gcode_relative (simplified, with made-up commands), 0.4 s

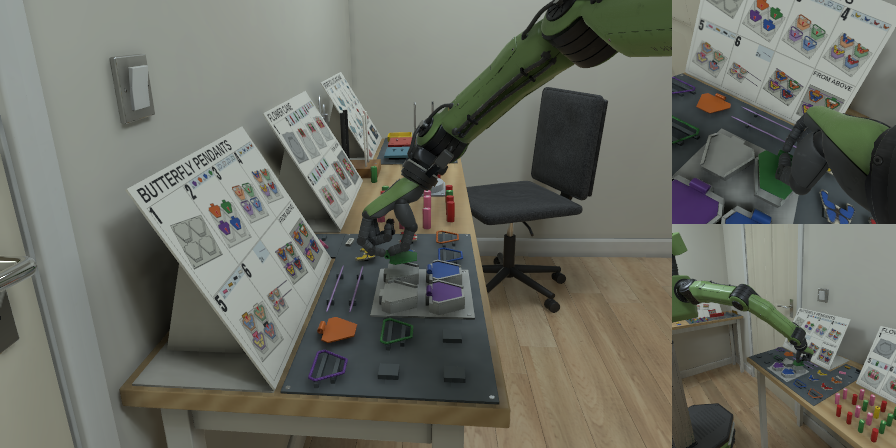R 364 -638 45, -1 26 -97, 98 -20 -6, 0, tips 17 39 106, 19 58 108, 6 44 67, -10 42 59. Base. Camera 497 256 421, -5 -94 -32, -100 7 -6

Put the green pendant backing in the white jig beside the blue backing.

G91 G1 X0.1 Y0.1 Z-10.3
